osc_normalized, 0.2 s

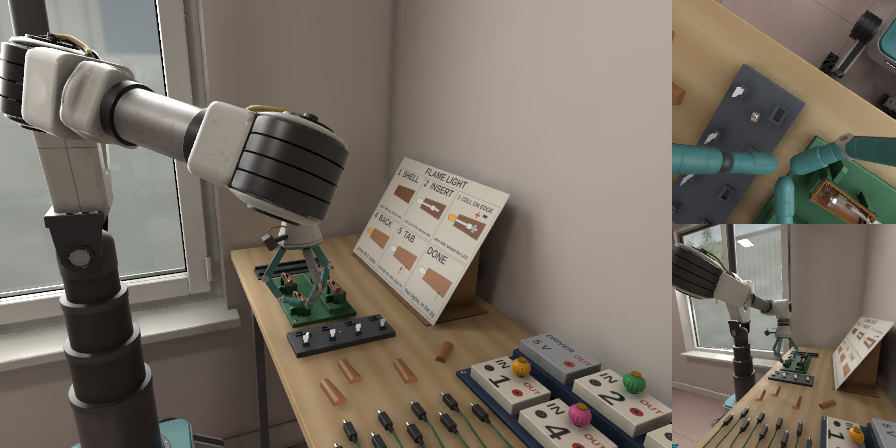R 392 -184 34, 3 -15 -99, -5 99 -15, 11, tips 0 -12 168, 10 6 168, -10 6 168. Base. Camera 168 -924 492, 34 88 -33, 93 -36 0

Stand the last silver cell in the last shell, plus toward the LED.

[-0.008, -0.138, -0.047, -0.009, -0.008, 0.035, 0.87, 0.000, 0.000, 0.000, 0.000, 0.000, 0.000, 0.000, 0.000, 0.000, 0.000, 0.000, 0.000]
